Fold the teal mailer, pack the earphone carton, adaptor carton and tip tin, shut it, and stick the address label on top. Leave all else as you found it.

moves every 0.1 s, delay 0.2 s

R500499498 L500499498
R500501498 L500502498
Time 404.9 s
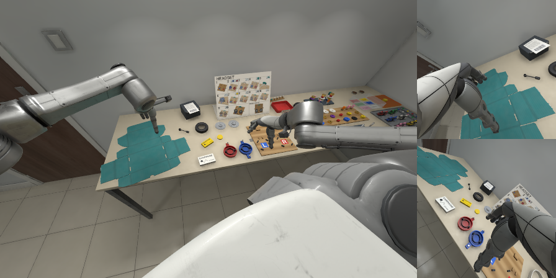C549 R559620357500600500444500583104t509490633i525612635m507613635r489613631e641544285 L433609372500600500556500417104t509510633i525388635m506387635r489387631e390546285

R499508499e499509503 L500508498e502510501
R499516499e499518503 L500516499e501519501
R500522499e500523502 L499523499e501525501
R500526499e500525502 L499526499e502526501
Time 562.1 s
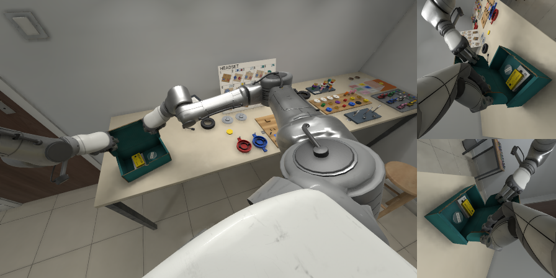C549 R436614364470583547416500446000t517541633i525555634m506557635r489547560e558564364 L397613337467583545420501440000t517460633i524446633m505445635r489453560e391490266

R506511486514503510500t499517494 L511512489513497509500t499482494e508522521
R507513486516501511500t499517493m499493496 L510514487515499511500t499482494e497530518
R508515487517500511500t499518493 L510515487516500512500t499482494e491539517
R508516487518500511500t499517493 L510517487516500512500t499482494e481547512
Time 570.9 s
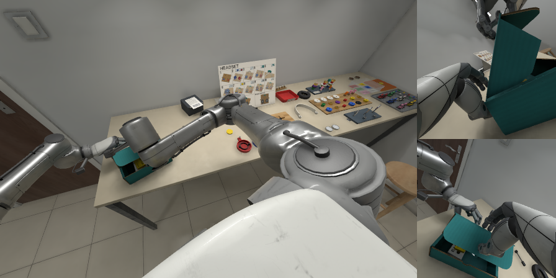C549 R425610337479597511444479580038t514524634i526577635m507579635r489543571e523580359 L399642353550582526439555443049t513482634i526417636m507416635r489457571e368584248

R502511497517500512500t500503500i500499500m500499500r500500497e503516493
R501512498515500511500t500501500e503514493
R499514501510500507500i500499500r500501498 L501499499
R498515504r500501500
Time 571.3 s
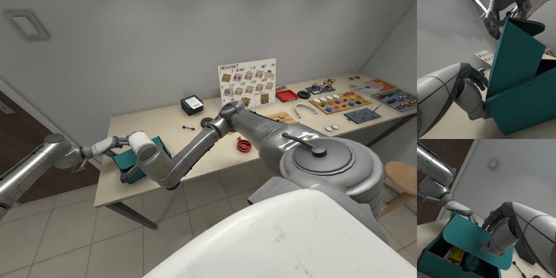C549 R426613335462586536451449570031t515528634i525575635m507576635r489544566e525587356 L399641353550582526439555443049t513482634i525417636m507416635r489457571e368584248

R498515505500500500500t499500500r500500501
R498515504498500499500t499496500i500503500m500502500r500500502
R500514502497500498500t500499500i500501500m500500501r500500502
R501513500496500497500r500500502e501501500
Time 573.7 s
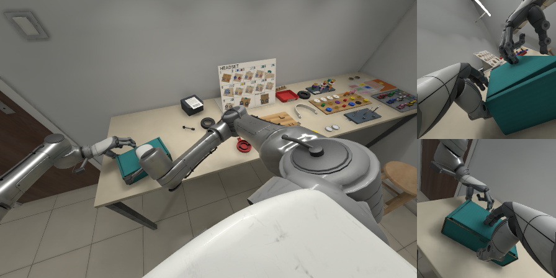C549 R429633330481598509442481579065t512512634i525590635m507596635r489543571e528591355 L399642353550582526439555443050t513482634i526416635m507416635r489457571e369584248

Rm500494500
Rm500495500
hold
R501499500t500502500i500498500m500496500 L500498500t500498500i500502500m500501500
R500492501501498499500t501505500i500495500m500494500 L496492501t501495500i500505500m500505500
R498483504502495497500t501508501i500492500m500493500 L490484501500500502500t501492500i500508500m500508500
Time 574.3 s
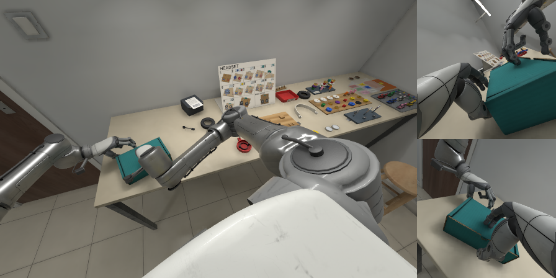C549 R430634330482598507442484580062t512512634i525590635m507589635r489543571e528591355 L399642353550582526439555443050t513482634i525416635m507416635r489457571e369584248

R495479511506489493500t502510501i500490500m500492500e494468514 L483478492498500504500t502490500i500510500m500510500e488479495
R492479517510481489500t502510500i500489500m500490500 L478474481497500506500t500498500i500501500m500501500e481472485
R490478522512476486500t502509500i500495500m500495500 L473470472496499508500t501492498i500504499m499504499r500500499e477468476
R489479525514473484500t501504500i500495500m500495500 L472468468495499508500t500499500i500503500m500502500r500500501e478465472
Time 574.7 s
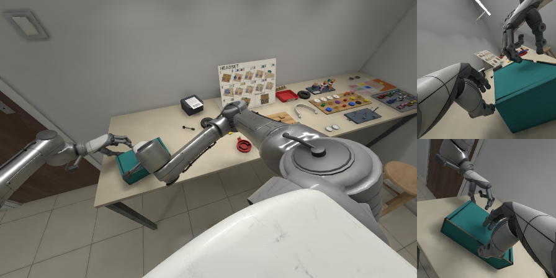C549 R429628332487599510434484573046t513519634i525582635m507581635r489543571e526584358 L394636352548584525437553443034t514475634i525424636m507424635r489457571e366579246

R489479527514471484500t500503500 L474469465495500509500t500497500i500504500m500504500r500500501
R490480527514471484500t500502499m500497499 L478471464495500509500t500501500i501500500m500500501
R492481524515472484500t501510498i500495499m500494498r500501498 L487476460494500509500t501490498i500504499m500505499r500500498
R495484521515472484500t500501500i500499500m500499500r500501500 L497481456494500510500t500499500i500501500m500502500r500500499e489465466
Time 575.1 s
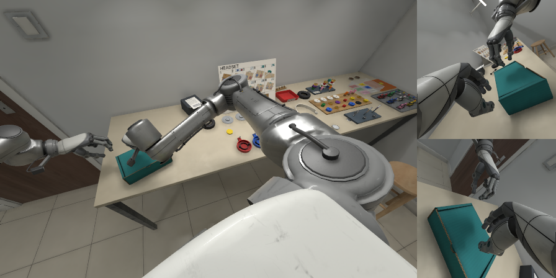C549 R424620344503596528408491539030t515527634i525574635m507573635r489543571e524562364 L382624339536591520432541439027t515471634i525428635m507427635r489457571e356564233

R500488514516472483500t500506499i500497499m500497499r500500499 L506486452494500510500t500496500i499503500m500503499e491464463
R504491508517473483500t499496501i500502500m500503501r500499501e493482499 L512488449494500510500t499504502i500499501m500499501r500500501e495465463
R507494505517474483500e489469496 L514490448494499511500
R509495503517474483500i500502501r500500501 L514489449494499511500
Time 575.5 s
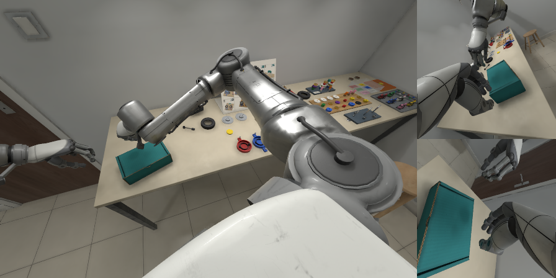C549 R422613354509585552401512497022t516532633i525571635m507570634r489544571e520544365 L379615319522597513428525435020t516467633i525430635m507430635r489457570e350547216

R511497502517474483500 L515490448493500511500t500501500
R510498502517474482500t500499500 L514491452493500510500
R510500501517475481500 L509494471496500506500
R510501500518476480500
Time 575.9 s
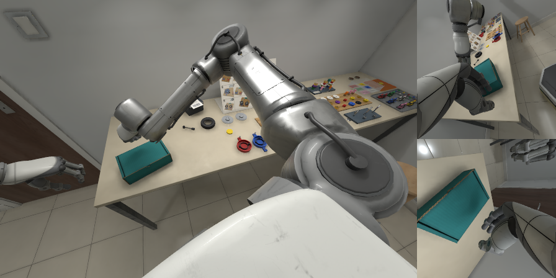C549 R425610357503566575416542466027t515529634i525573635m507572635r489543571e517531364 L383611297505600504426507433024t515469635i525429636m507429636r489457571e351533198

R510503500518477479500e478477488 L501500500
R511505500518478478500e475478486
R512504499517479477500
R513503499516480476500
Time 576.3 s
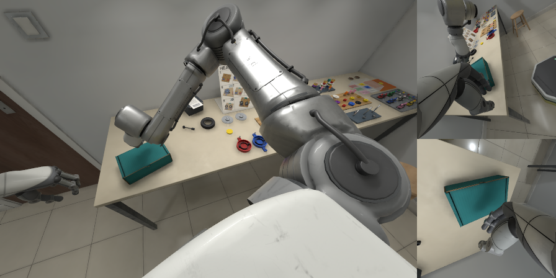C549 R428610358488544589448574456027t515529634i525572636m507572635r489543572e510521360 L385610289500600501426500433024t515470635i525429636m507429636r489457571e351530193

R513503499515481474500
R513504499514484475500
R508502500508491484500
R503500500502497494500
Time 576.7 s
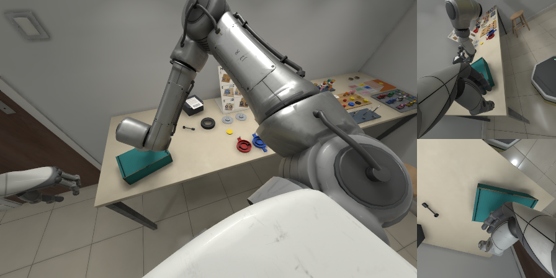C549 R432612358472529592492595468027t515529634i525572636m507572635r489543572e499513353 L385611289500600501426500433024t515470635i525429636m507429636r489457571e352530193

hold
hold
hold
hold
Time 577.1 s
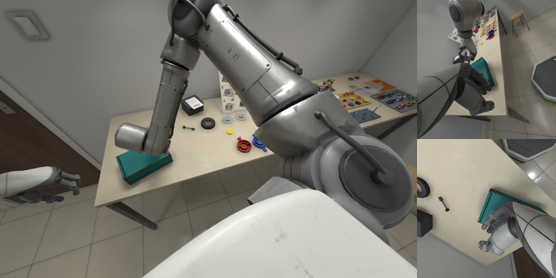C549 R434612358468526591509597476027t515529634i525572636m507572635r489543572e495511349 L385611289500600501426501433024t515470635i525429636m507429636r489457571e352530193

B502499498
B510495492
B520489483
R502502504 B530484475
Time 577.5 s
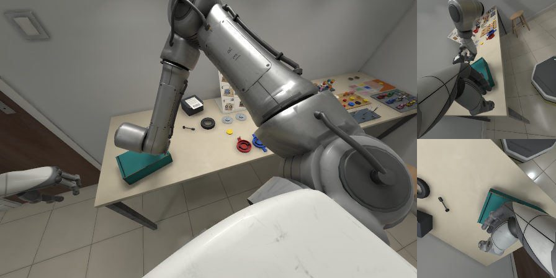C549 R434612358468526591509597475027t515529634i525572636m507572635r489543572e494511350 L385611289500600501426501433024t515470635i525429636m507429636r489457571e352530193

B538480468
B543476462
B545474460
B546474460
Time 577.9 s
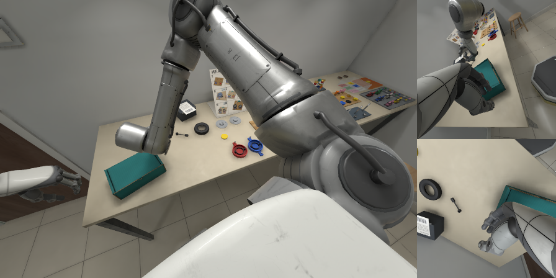C549 R434612359468526591509596475027t515529634i525572636m507572635r489543572e495511351 L385611290500600501426501433024t515470635i525429636m507429636r489457571e351530195

B544475461
B540478465
B533482471
B524487479
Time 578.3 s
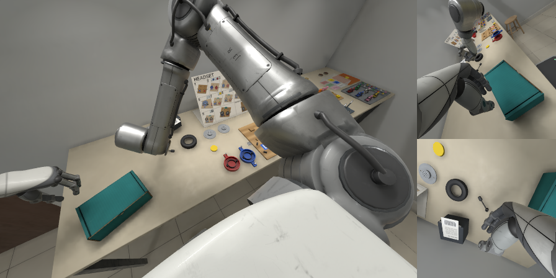C549 R434612358468526591509596475027t515529634i525572636m507572635r489543572e495511349 L385611289500600501426500433024t515470635i525429636m507429636r489457571e352530193

B514493488
hold
hold
hold
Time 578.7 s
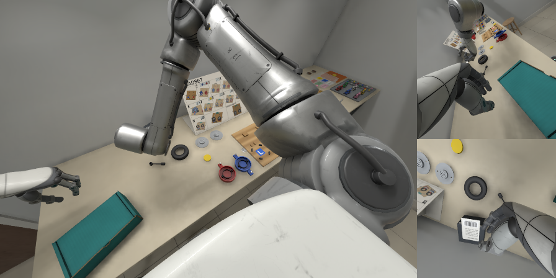C550 R434612357468527591509596475027t515529634i525572636m507572635r489543572e494510347 L385611288500600500426500433024t515470635i525429636m507429636r489457571e352530190

hold
hold
hold
hold
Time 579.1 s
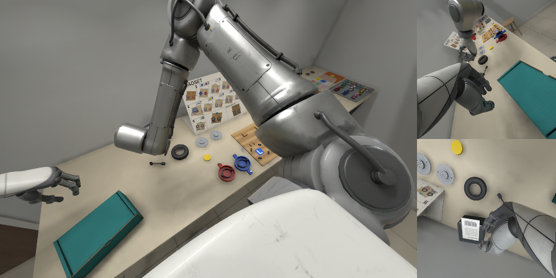C549 R434612358468526591509597475027t515529634i525572636m507572635r489543572e494511350 L385611289500600501426501433024t515470635i525429636m507429636r489457571e352530194

hold
hold
hold
R515510508499488499500
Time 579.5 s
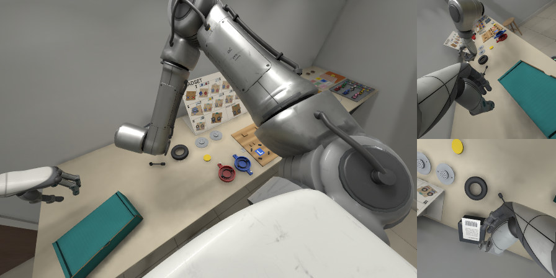C549 R434612358468526591509596475027t515529634i525572636m507572635r489543572e494511349 L385611289500600501426500433024t515470635i525429636m507429636r489457571e352530193

R530520515497477499500e556525536
R537524518496473499500e580540544
R535523519497473499500e584542535
R526521516499477499500e568536521
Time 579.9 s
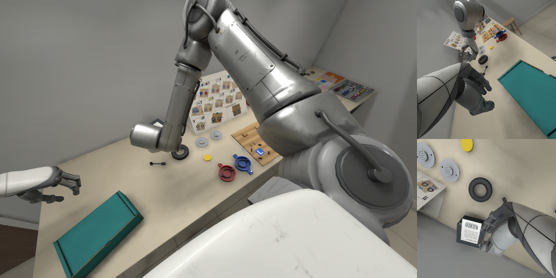C549 R439617361454529584514596475027t515529634i525572636m507572635r489543572e506515357 L385611289500600501426501433024t515470635i525429636m507429636r489457571e352530194

R516520513500483499500e546528511
R504518511500490499500e521520505
R495516510500495500500
R491515510
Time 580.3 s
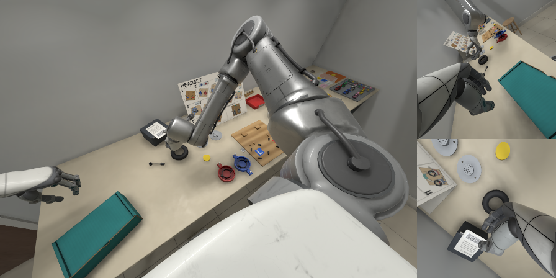C549 R448627367430532564524595478027t515529634i525572636m507572635r489543572e533530367 L385610289500600501426500433024t515470635i525429636m507429636r489457571e351530192

R491514509
R495508505
hold
hold
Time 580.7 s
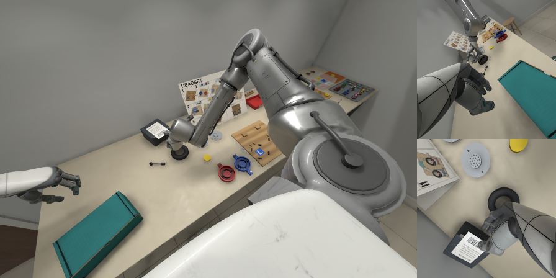C549 R445634371427532561525595479027t515529634i525572636m507572635r489543572e533536367 L385611289500600501426500433024t515470635i525429636m507429636r489457571e351530193

hold
hold
R495500504t500503500i500496500m500497500
R490501509t501505500i500495500m500495500
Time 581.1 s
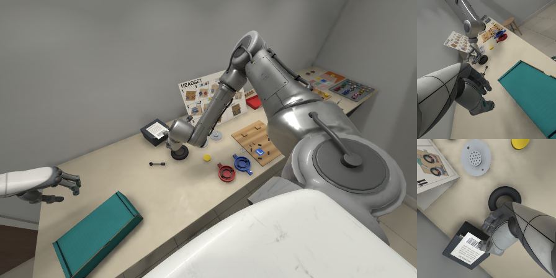C549 R444634372427532561525595479027t515529634i525572636m507572635r489543572e533537367 L385611289500600501426500433024t515470635i525429636m507429636r489457571e351530193

R487501510i500494500
R488501509t501504500i500494500m500495500
R493500506t501503500i500494500m500495500
Rt501503500i500494500m500495500
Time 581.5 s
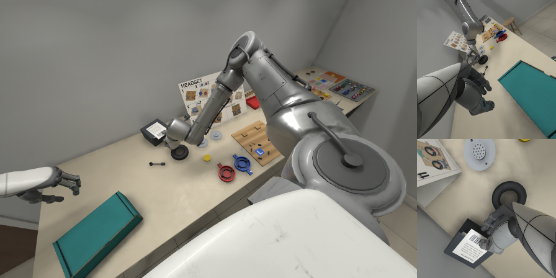C549 R440635375427532561525595479019t516533634i525568636m507568635r489543572e530537367 L385611289500600501426500433024t515470635i525429636m507429636r489457571e351530193

Rt501503500i500494500m500495500
Rt501503500i500494499m500495500
R501499499t501504500i500494499m500495500
Rm500495500
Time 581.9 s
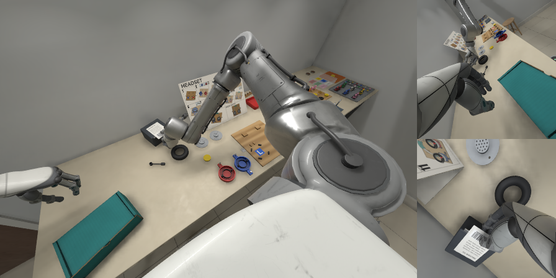C549 R438635376427532561525595479008t516537634i526560636m507562635r489543572e528537367 L385611289500600501426500433024t515470635i525429636m507429636r489457571e351530193

Rt501504500m500496500
R501499500500499500500t500501500i499500500m500500499
Rt500505498i499498499m500499498r500500499
R501498500t501509497i499496498m500497498r500500497
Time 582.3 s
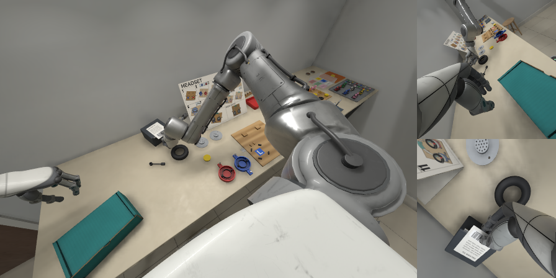C549 R438635376427532561525595479000t517540634i526555635m507556635r489543572e528537367 L385611289500600501426500433024t515470635i525429636m507429636r489457571e351530193

R502494498t501510497i499495498
R504489497t500509497i499495498m499496498r500500497
R506484495t500509497i498494498r500500497
R509478493t500508497m499495498r500500497
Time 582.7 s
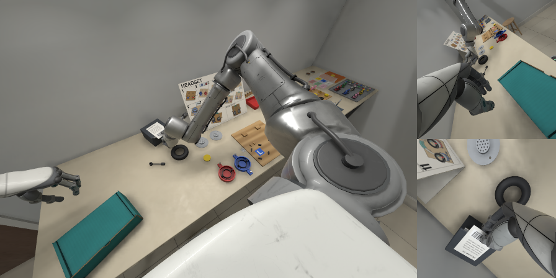C549 R438634376427532560525595480000t517542634i526555635m507555634r489543569e529536367 L385611289500600501426500433024t515470635i525429636m507429636r489457571e351530193

R509475491500499501500t500508497r500500497
R508474488500496501500t500509497i499495498r500501497
R507475481501488502500t500509497m500497498r500501497
R506477473502481503500t500509497r500501497
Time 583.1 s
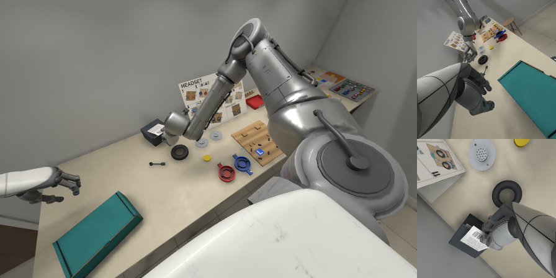C549 R441626374426532559525595480000t517542634i525554635m506554634r489544565e532529367 L385611289500600501426501433024t515470635i525429636m507429636r489457571e351530193

R505478466503476505500t500509497
R503480465503475505500t500509497r500501498
R502488477501483504500t499509497
R501496492500493502500t499509497r500502499
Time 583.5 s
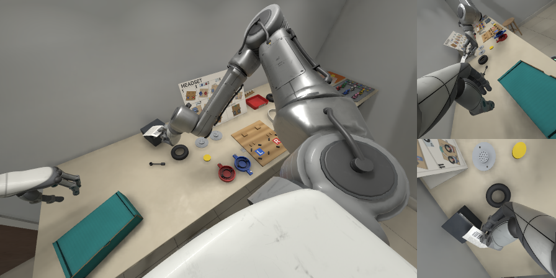C549 R443615362412527540525596488000t517542634i525554635m506555634r489545562e542523366 L385611289500600501426501433024t515470635i525429636m507429636r489457571e351530193

Rt499509497
Rt499509497
R501499499t499509497
Rt499509497 B493500505
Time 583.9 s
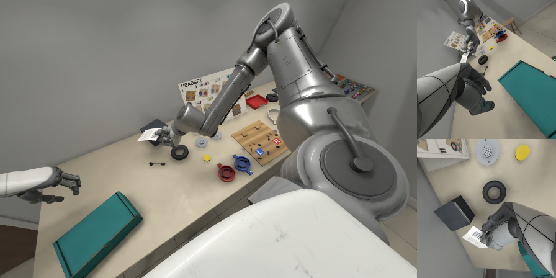C549 R443613355407524526523597493000t517542634i525554635m506555634r489547560e546523366 L385611289500600501426500433024t515470635i525429636m507429636r489457571e351530193

Rt499509497 B480500515
Rt499509497 B466500525
Rt499509497 B455500533
Rt499509497 B447499540
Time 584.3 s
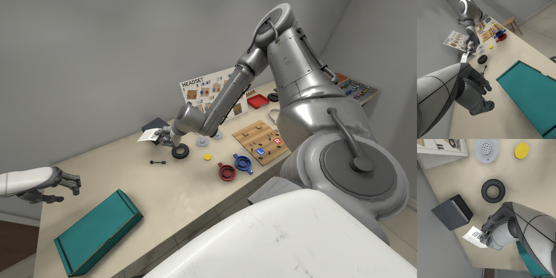C550 R443613354407524526523597492000t517542634i525554635m506555634r489547560e548523363 L385611288500600500426500433024t515470635i525429636m507429636r489457571e352530190

Rt498509497 B441499544
Rt498509497 B440499545
Rt498509497 B441498544
Rt498509497 B447498540
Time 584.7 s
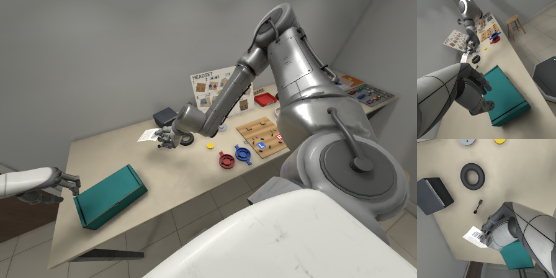C549 R443612355407524526523597493000t517542634i525554635m506555634r489547560e547523366 L385611289500600501426501433024t515470635i525429636m507429636r489457571e352530193

Rt498509497 B455499534
Rt498508497 B467500526
Rt498508497 B480500516
Rt498508498i499496499
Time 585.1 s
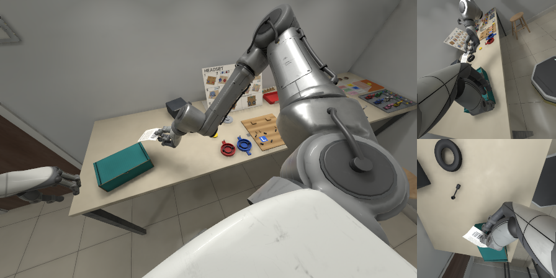C549 R443612356407524526523597493000t517542634i525554635m506555634r489547560e546523367 L385610290500600501426501433024t515470635i525429636m507429636r489457571e351530194

Rt498509498
Rt498509497
Rt498509497i499495498m500496499
Rt497509497
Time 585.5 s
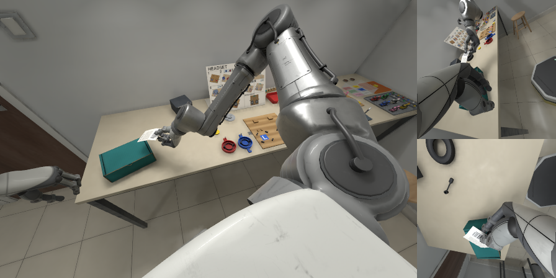C549 R442613356407524526523597493000t517542634i525554635m506555634r489547560e546523366 L384611290500600501426501433024t515470635i525429636m507429636r489457571e351531194

Rt497509497m500495498
Rt497509497
Rt497510497
Rt497510497
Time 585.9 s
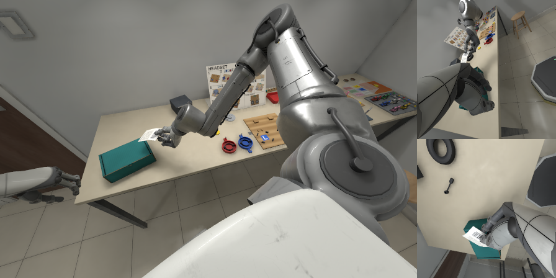C549 R443612355407524526523597493000t517542634i526554635m507554635r489547560e546523366 L385611289500600501426500433024t515470635i525429636m507429636r489457571e351530193

Rt497510497
R497500499500496500500t497510497 L502500505
R482503500500486500500t497509497 L501504526500502501500
R468506501500476500500t497509497 L501508546499504501500
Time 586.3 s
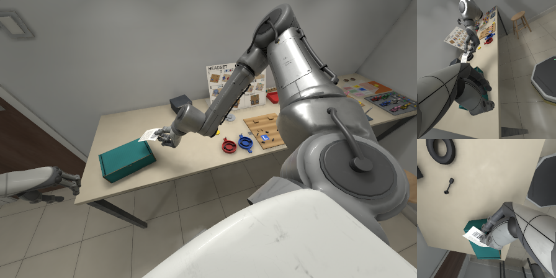C549 R443613355407524526523597493000t517542634i526554635m507554635r489547560e547523366 L385611289500600500426500433024t515470635i525429636m507429636r489457571e351530193

R462509503500472499500t497509497 L501510556499505501500
R462509503501471499500t497509497 L501509556500505501500e502517557
R463507500501470500500t497509497 L501508553500504501500e506516556
R463505499500471500500t497509497 L502507552500504501500e510517558
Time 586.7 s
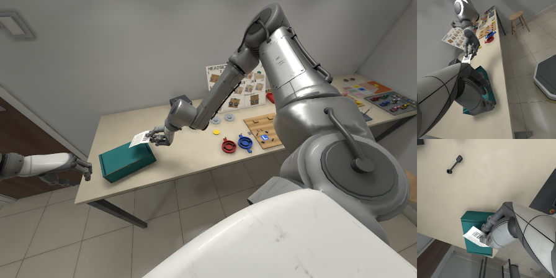C549 R431615354403525497525597500000t517542634i526554635m507554635r489547560e538523366 L385614306499600499423499437024t515470635i525429636m507429636r489457571e350536210

R461506500500471499500t497509497 L502507553500505501500e514518558
R465506500501475499500t497509497 L502507547500504502500e516516550
R481503500501486500500t497509497i499496499 L501504526e510508528
R496500498t497509497 L501500507
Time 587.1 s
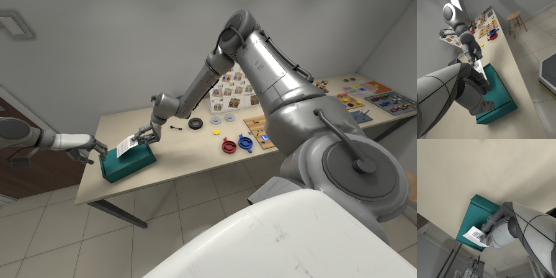C549 R414619353414525456523597511000t517542634i526554635m507554634r489547560e519526364 L385618329499600498418498443024t515470635i525429636m507429636r489457571e354543235

Rt497509496
Rt497509496 L502497497501500500500
R501500500t497510496
Rt497510497m499495498
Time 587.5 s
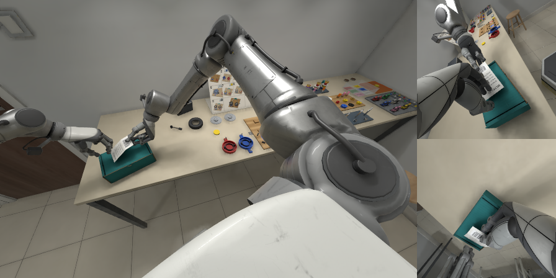C549 R409619352420526446521597515000t517541634i526554636m507554634r489547560e514527362 L385619336498600498417497444024t515470635i525429636m507429636r489457571e356545241

Rt497510497 L500500501
Rt497511497
R501502499501500499500t497511497
R500507500501500498500t497511496
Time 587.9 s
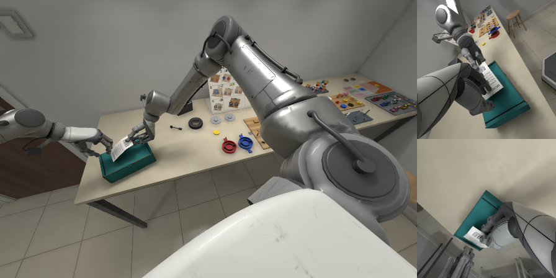C549 R409620352420526446521597515000t517541634i526554636m507553634r489547560e514528362 L385619336498600498417497444024t515470635i525429636m507429636r489457571e356545241

R499509500502499497500t497510496 L503504501
R499509500503499495500t497510496i499495498 L506512504
R499507500505500493500t497510496 L507516505
R500504500506500492500t497511497i499496499 L507516505
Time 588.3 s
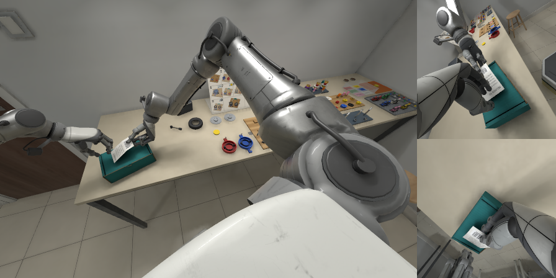C549 R409623353421529446524596517000t517541634i526554636m507554635r489547560e511528361 L385620336498600498417497444024t515470635i525429636m507429636r489457571e356546242

R501502499506500491500t497511497e478488488 L507515503
R501502498507500491500t497511497 L505514502
R501501499505500493500t497510496e484495491 L503512501
R500500499502500497500t497510496 L502510500
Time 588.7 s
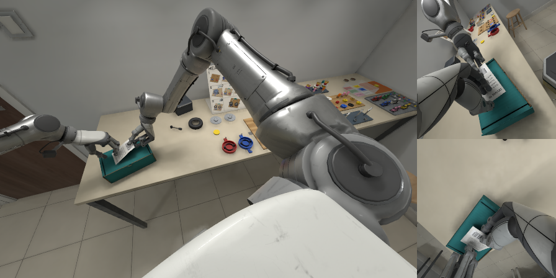C549 R409626353425542448535591524000t517541634i526554636m507553635r489547560e503523357 L388628339498600498417497444024t515470635i525429636m507429636r489457571e358550245

Rt496510496 L502508500
Rt496511496 L502506500
R502499500t496511497 L501505499m500499500
Rt496511497
